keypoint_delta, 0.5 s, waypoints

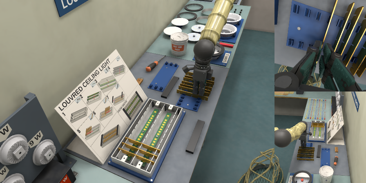R 242 757 841, 0 100 0, 46 0 89, 8. Camera 812, -5 66 75, 100 8 0

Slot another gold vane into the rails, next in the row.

R501525500499499497503499505
